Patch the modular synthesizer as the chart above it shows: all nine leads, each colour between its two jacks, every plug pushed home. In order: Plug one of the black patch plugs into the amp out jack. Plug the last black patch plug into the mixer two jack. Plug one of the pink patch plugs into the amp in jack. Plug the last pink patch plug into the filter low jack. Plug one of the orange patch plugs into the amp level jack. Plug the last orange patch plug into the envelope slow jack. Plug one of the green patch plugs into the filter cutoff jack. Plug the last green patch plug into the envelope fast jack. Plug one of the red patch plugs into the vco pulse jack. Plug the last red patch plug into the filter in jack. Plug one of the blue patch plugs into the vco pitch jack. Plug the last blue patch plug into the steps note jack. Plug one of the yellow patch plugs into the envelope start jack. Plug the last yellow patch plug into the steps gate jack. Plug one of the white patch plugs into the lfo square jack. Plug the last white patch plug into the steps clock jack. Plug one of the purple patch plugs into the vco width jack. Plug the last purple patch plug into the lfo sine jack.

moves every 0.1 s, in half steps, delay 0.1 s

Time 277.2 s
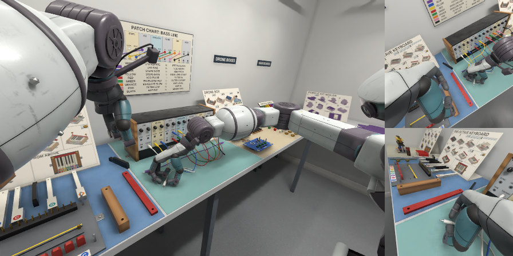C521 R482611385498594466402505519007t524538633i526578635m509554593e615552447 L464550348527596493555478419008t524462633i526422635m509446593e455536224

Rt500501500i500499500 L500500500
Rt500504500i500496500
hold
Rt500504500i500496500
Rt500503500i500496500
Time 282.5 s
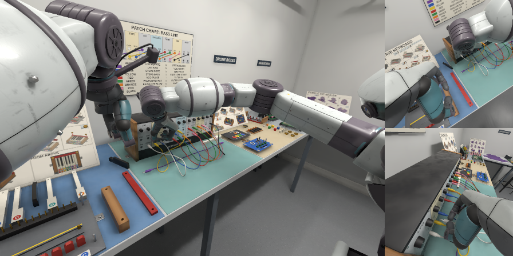C521 R470587427468593517576515563000t524546633i527569636m509556578e576527425 L465550348527596493555479419008t524462633i526422635m509446593e455535224

R491500513m500500501
R494500508
R496500506
R496498504
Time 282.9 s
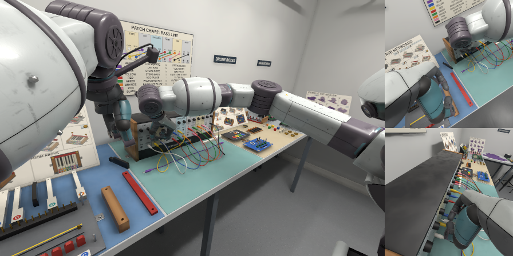C521 R468587430468593517577515562000t524546633i527569636m509556579e575528424 L464550348527596493555479419008t524462633i526422635m509446593e455535224

R496500504
hold
hold
hold
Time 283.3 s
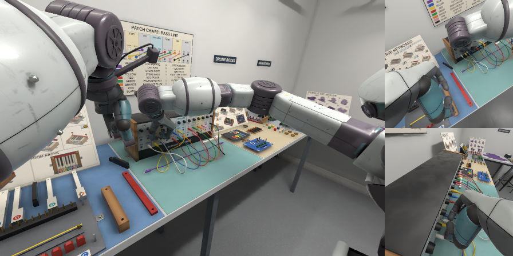C521 R468587430468593517577515562000t524546633i527569636m509556579e574528424 L465550348527596493555479419008t524462633i526422635m509446593e455535224

hold
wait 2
Rt501507497i502491495m500500501
R498498502500502500500t502512494i503487492
R496498502t502513494
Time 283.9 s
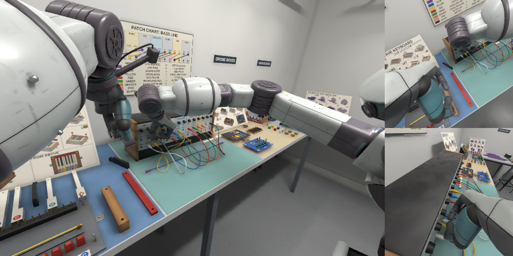C521 R468587430467593517577515562000t524546633i527569636m509556579e574528424 L465550348527596493555479419008t524462633i526422635m509446593e455535224

R496498502t502516492i502484490
Rt503518490i501481487m500500499
R496498500t505521488i502479485
R496500502t505518490i503481487
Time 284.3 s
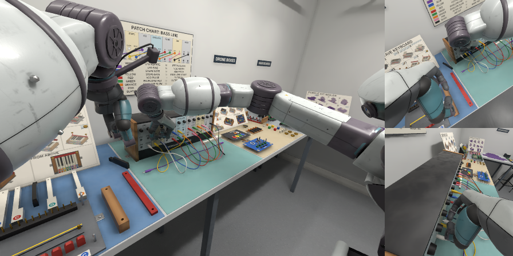C521 R467586431468593517577515562000t523546633i528569636m509556579e574528424 L465550348527596493555479419008t524462633i526422635m509446593e455535224

Rt504515492i503484489m500500499
R498498504t504518490i504481487
R496498504t505520488i504479485
Rt506523486i505477482
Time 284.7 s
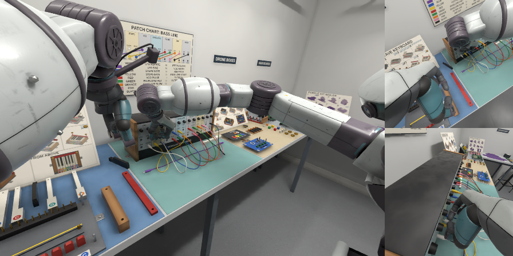C521 R467586431468593517577515562000t523547633i528569636m509556578e574528424 L465550348527596493555479419008t524462633i526422635m509446593e455535224

R496498504t507525484i506475480
R496500506t507527483i507474479
R494498508e494494496
R493498510e494492492
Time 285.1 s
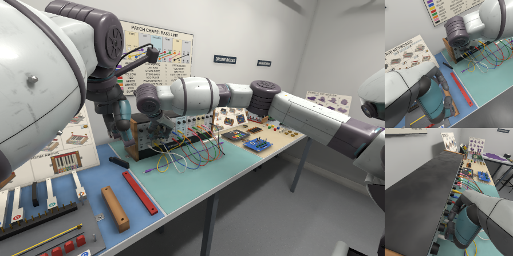C521 R466586431468593517577515562000t523547633i527569636m509556578e573528423 L464550348527596493555479419008t524462633i526422635m509446593e455535224

R491498513
R489500515
R489498517
R491500515
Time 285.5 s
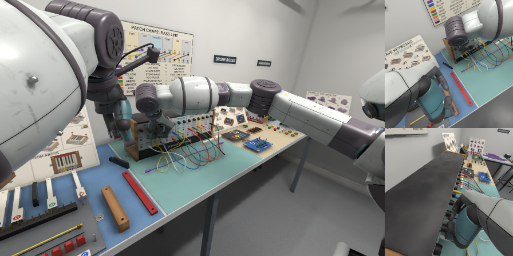C521 R465586433468593517577515562000t523547633i527569636m509556578e572527422 L465550348527596493555479419008t524462633i526422635m509446593e455535224

R487500517t506526482i506473480
R487500519
hold
hold
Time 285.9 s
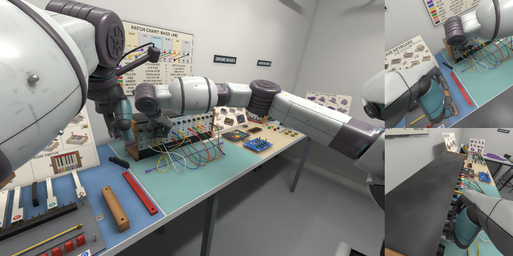C521 R464586433468593517577515562000t520548632i527569637m509556578e572528422 L465550348526596493555479419008t524462633i526422635m509446593e455535224

hold
R493500510t505514493i503485491 L477504487500502500500
R494500506t501500500i500499500 L452504469500506500500
R498500504t500499500i499500500 L424504444500510500500
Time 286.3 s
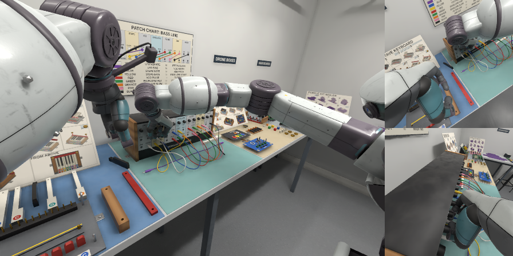C521 R464586433468593518577515561000t519548633i528570637m509556578e572528422 L462550346526596493554479419008t524462633i526422635m509446593e455535223

R500502500i499501500 L408504429500512500500
R502502496t500499500 L399504422500512500500
R502498496500500498500t500498500i500502500 L403504424500512500500e521512455
R508480494t500494500i499505499m500500501 L422502439500510502500
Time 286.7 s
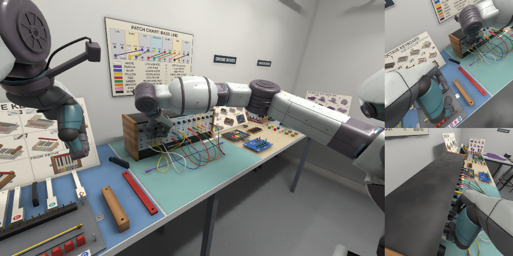C521 R464586433468593518577515562000t519546633i527571637m509556578e572528422 L443551332526596491547479414008t524462633i526422635m509446593e459540213

R517460487t503492500i499510498m500499507 L445500455500508502500
R540446466502500498500i499507499e528444504 L472500476
R558448440502498498500t504497500i500503499m500500507e538418502
R571452420504488496500i500499500m500500507e546402497
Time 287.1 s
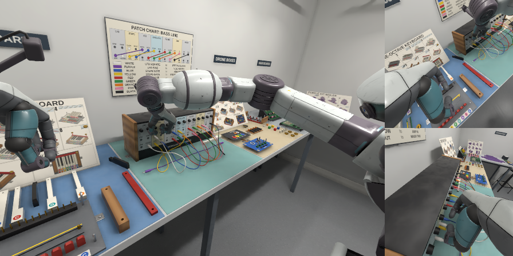C521 R468579430468593518578514561007t522539633i526579636m509555584e575522423 L433551324525596490543479412008t524462633i526422635m509446593e461542208

R571462416504478494500m500500507e548420501
R548476437502464494500e547448509
R518492467502452494500t500500501
R499500490500446496500
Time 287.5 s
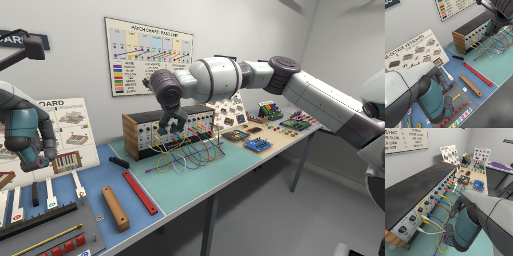C521 R481571414467593516564510576008t524538633i526579636m509555592e585506423 L434551323525596490543480412008t524462633i526422635m509446593e461542208

R492502498500444498500
R490500501500444500500e546518535
R490500497502444500500
R490500499502444500500
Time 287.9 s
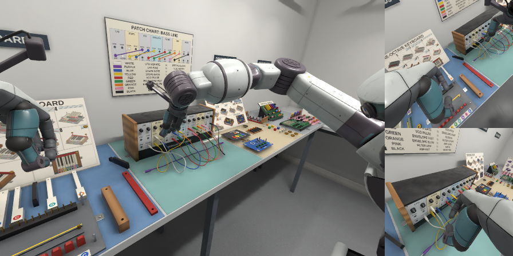C521 R480571412465594503530508595008t524538634i526579636m509555592e593507429 L433551324525596490543479412008t524462633i526422635m509446593e461542208

R488500499502442500500
R488502501502442502500e550514529
R488502499500444502500
R488500499500444502500
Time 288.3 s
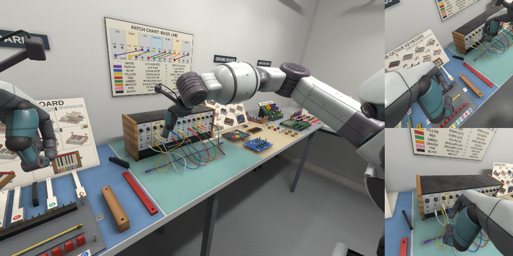C521 R477572412467594491490506599008t524538634i526579636m509555592e602510435 L433551324525596490543479412008t524462633i526422635m509446593e461542208

R486502499500444502500
R484510499500444504500e540532526
R482524497500448504500e529536522
R480554495500458502500e509546517
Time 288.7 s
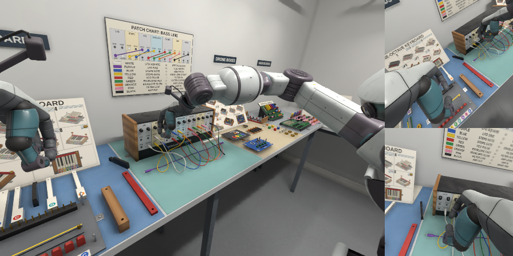C521 R475573411473594480453505588008t524538634i526579636m509555592e610515440 L433551324525596490543479412008t524462633i526422635m509446593e461542208

R475580491500468502500e495556514
R477584491500482502500e485554509
R484568495e486540505
R492536496498498502500e492522502
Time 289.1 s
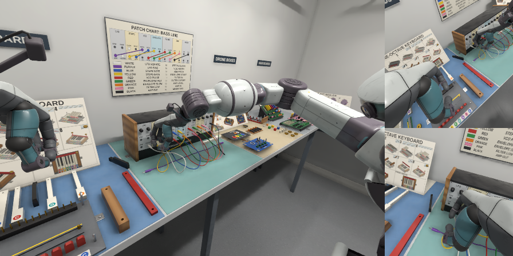C521 R471586409477594476437504577008t524538634i526579636m509555592e610525443 L433551324525596490543479412008t524462633i526422635m509446593e461542208

R498514498e496508500
Re502496500
hold
R498502498
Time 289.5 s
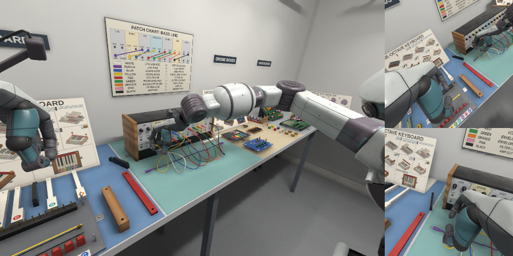C521 R470590409476594475436504577008t524538634i526579636m509555592e609527443 L434551324525596490543479412008t524462633i526422635m509446593e461541208

R483512487500502500500
R470524474
R468532472500502498500
R475536480
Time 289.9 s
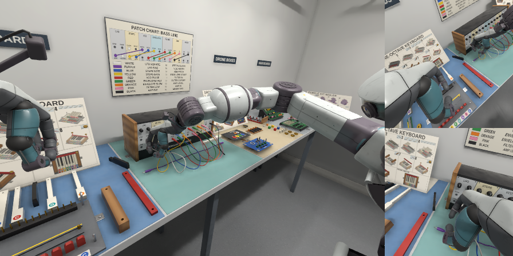C521 R466593405476594475437505577008t524538634i526579636m509555592e605529442 L434551324525596490543479412008t524462633i526422635m509446593e461541208

R487534491500502500500
R498530496e492510498
R502528500
R500526500
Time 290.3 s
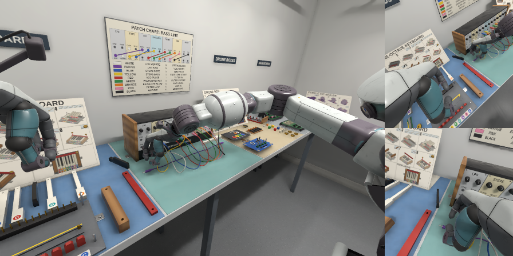C521 R464600403476594475437505578008t524538634i526579636m509555592e600532441 L434551324525596490543479412008t524462633i526422635m509446593e461542208

R500528498
R500526500
R500526500
R500526500
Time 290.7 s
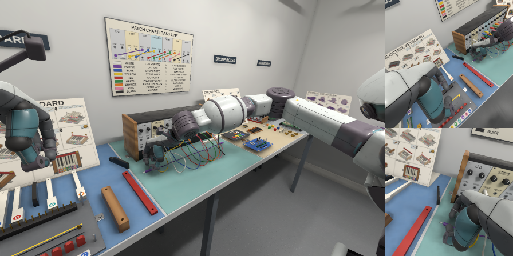C521 R464605403476594475437505578008t524538634i526579636m509555592e600535441 L433551324525596490543479412008t524462633i526422635m509446593e461542208

R502528500e498510500
R500526500
R500516500
Rm499500501
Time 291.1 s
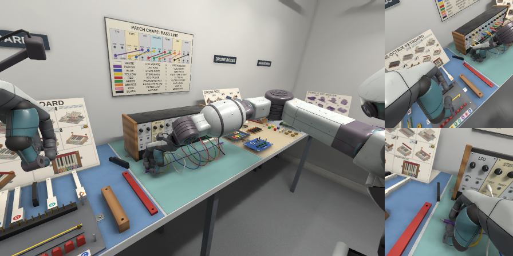C521 R464610403476594475437505578008t524538634i526579636m509555592e599538441 L433551324525596490543479412008t524462633i526422635m509446593e461541208

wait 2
Rt500503500i500497500
Rt500505500i500495500
R500502500
Rt500503500i501495500
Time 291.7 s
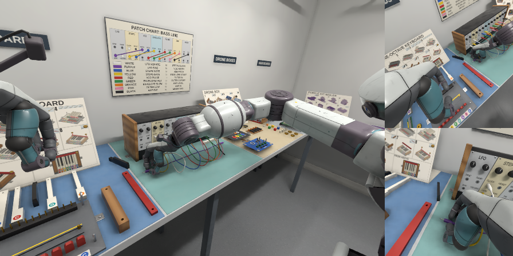C521 R464611403476594475437505578003t524542633i527575635m508555593e599538441 L434551324525596490543479412008t524462633i526422635m509446593e461541208

Rt500503500i501495500
Ri501495500
R500502500t500503500i500495500
Rt500499500i499500500
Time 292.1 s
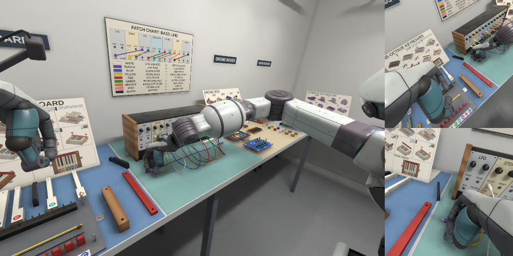C521 R464611403476594475437505578000t524544633i528570636m508555593e599538441 L434551323525596490543479412008t524462633i526422635m509446593e461541208

Rt500503498i500497498m501500499
R500504500i501496498m501500496
hold
Rm500500496
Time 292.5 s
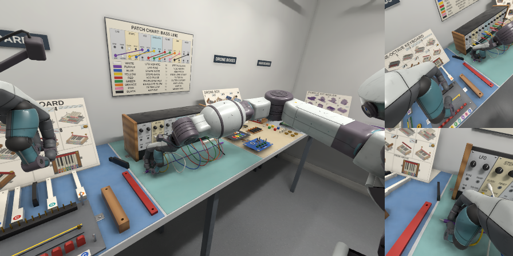C521 R464611403476594475437505578000t524545633i527569635m509555590e599538441 L433551324525596490543479412008t524462633i526422635m509446593e461541208

Rt500503499m500500497
hold
hold
R498486498
R492468493
